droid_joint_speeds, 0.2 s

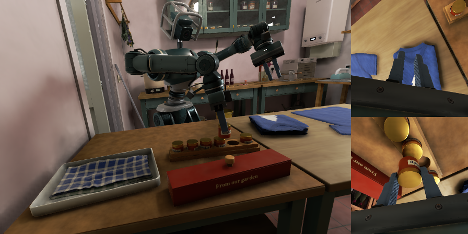R joints 90 50 -96 74 -85 70 -15, 585 -322 923, 19 14 -97, -61 79 0, 39. L joints 106 2 -100 58 -86 67 -18, 631 -48 1066, 43 -19 -88, -88 -30 -36, 18. Torso joints 386. Base. Camera 888 -768 1105, -76 60 -26, 64 77 -8

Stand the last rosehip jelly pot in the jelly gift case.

[-0.10, -0.28, -0.01, -0.02, -0.10, -0.11, 0.27, 0.73, 0.00, -0.01, 0.00, -0.01, 0.00, 0.00, 0.00, 0.83, 0.000, 0.000, 0.000, 0.00]
